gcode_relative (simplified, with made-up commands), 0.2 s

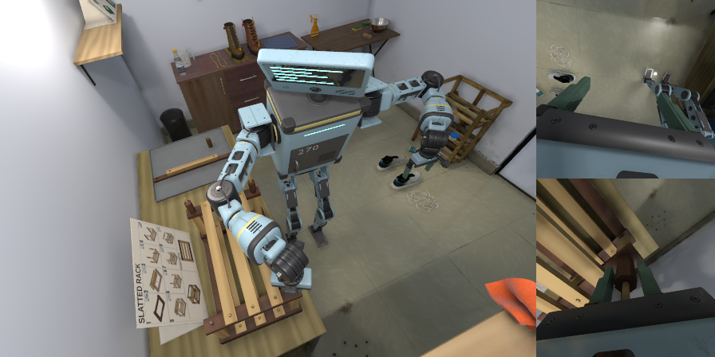R 592 -313 261, 1 0 -100, 41 91 0, 38. L 261 435 135, 0 0 -100, 0 -100 0, 110. Base. Camera 809 -379 1084, -63 12 -77, 29 95 -9

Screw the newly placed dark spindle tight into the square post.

T1 G91 G1 X0.0 Y0.1 Z-0.1 A0.0 B0.1 C19.9 S25.1
